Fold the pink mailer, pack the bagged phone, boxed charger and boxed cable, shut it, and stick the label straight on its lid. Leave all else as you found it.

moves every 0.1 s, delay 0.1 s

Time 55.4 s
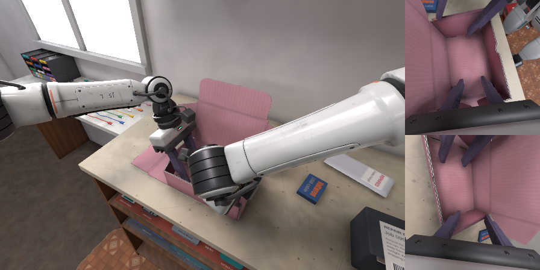C540 R532603323539578550556437554073e569511279 L496614339530594481446500416052e416540309

hold
hold
R508519498493501502497
R507518498
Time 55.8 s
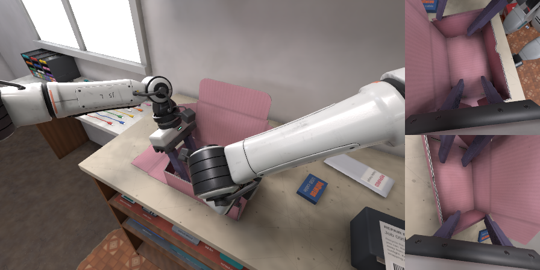C540 R532603323539578550556437554073e569511279 L496614339530594481446500416052e416540309

R505515500
R502510501
R500503502
R498497503
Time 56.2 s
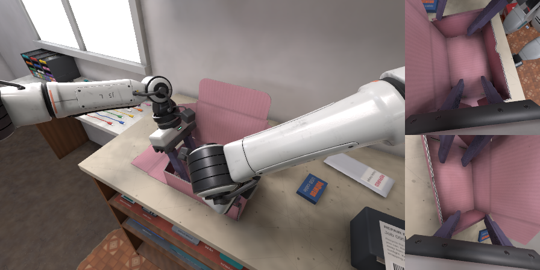C540 R532602322539579548557438554072e569511279 L496614339530594481446500416052e415540309

R498496503
R499499502497500501500
R500501502
hold
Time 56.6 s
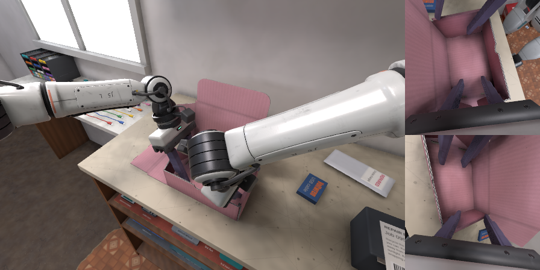C540 R531601323538581545558442557070e570511278 L496614338530594481446500416052e415539309

L500502501500500500500
hold
hold
L500502500
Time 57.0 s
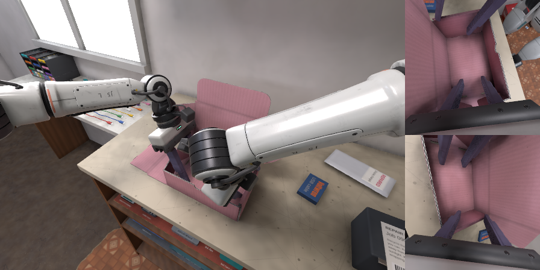C540 R531601322538582544558442557070e570510278 L496614338530594481446500416052e415539308

hold
hold
R500501499 L499507500
L497514499500500501500
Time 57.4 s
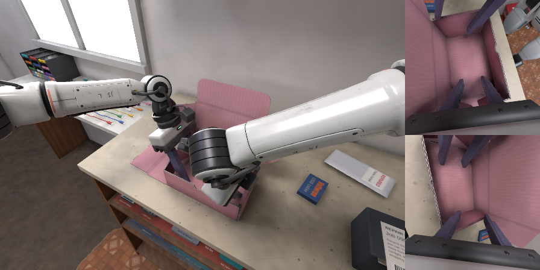C540 R531601322538581544558442557070e570510278 L496614338530594481446500416052e415539308

R500502500 L496517499
hold
R500502501
hold
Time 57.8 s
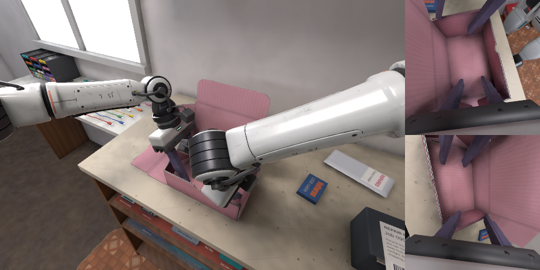C540 R531601322538581544558442557070e570511278 L496614339530594481446500416052e415540308

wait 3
R499501501
hold
hold
R499488498487497511500
R499475495476492523500
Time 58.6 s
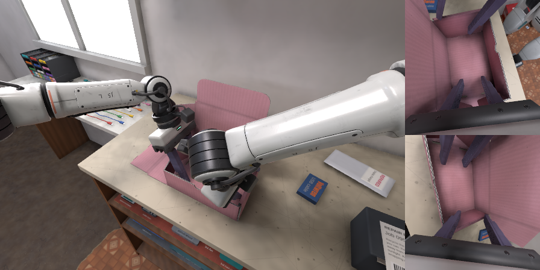C540 R531601321536583542559445559070e575510277 L496614339530593481446500416052e415540308

R502478494477487527500
R504491492482484526500
R504501495487485521500 L496517499500499502500
R503509499491488515500
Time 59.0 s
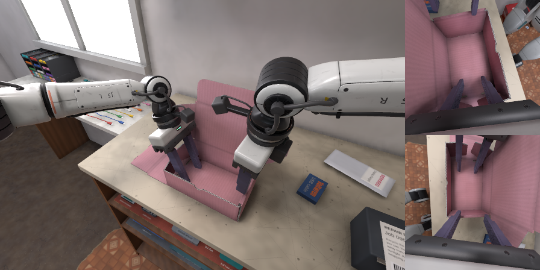C540 R532593318494598517557489581070e601517268 L496614339530594481446500416052e415540308

R501513501495493508500
R501514501
R500515501
R500516501
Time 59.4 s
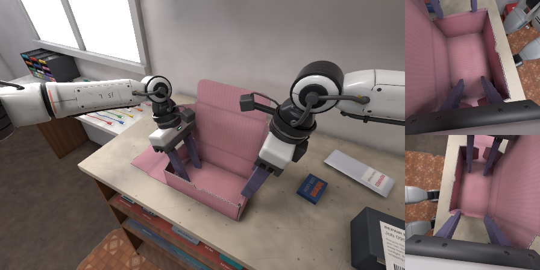C540 R532597318482598511550500586069e604522267 L496614339530594482446500416052e415540309

R500517501
hold
hold
R501517501495500491500
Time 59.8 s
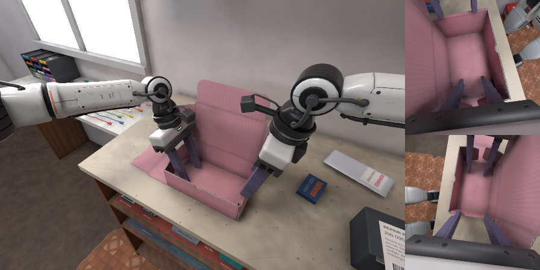C540 R532597319481598511550500586069e604522268 L496614339530594482447501415052e415540309

R501517501491501483500
R501517501489501479500
R501517501490500480500
R501516501494500487500
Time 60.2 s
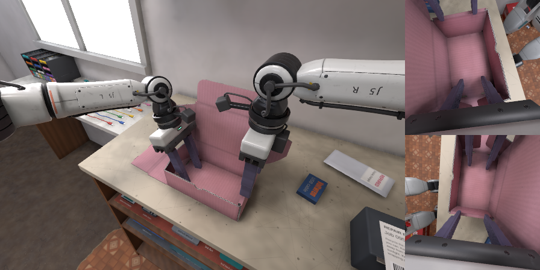C540 R532597319506600496550500586069e586519277 L496614339530594482447501415052e415540309

hold
hold
R500503501504500505500
R499492503509502508500
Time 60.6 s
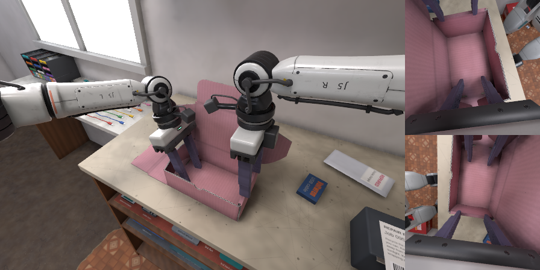C540 R532597318507600495550500586069e586519277 L496614339530594482447500415052e415540309

R496489507522510500500
R495495510532518488500
R499511511534516479500
R503523512529510475500
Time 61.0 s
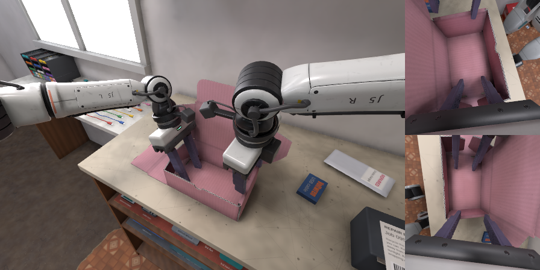C540 R531594321524591533562460568069e581508275 L496614339530594482447501415052e415540309

R504526514514503478500
R500509509500498484500
R502501501
R506501498
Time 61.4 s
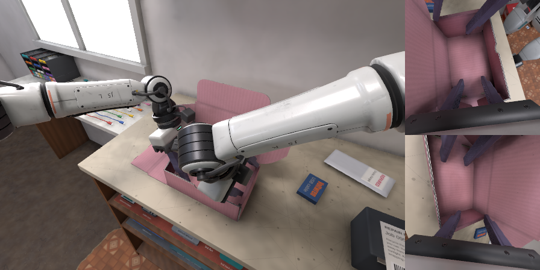C540 R532600323545580541550440562070e565511279 L496614338530594482447500415052e415540308

R506501499499500499500e502495498
hold
hold
R507503498
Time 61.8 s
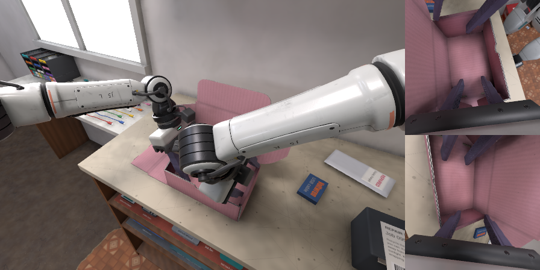C540 R532600323544580541550440562070e565509278 L496614338530594481447500415052e415540308

R508505497
R508510498
R508515498
R509518497
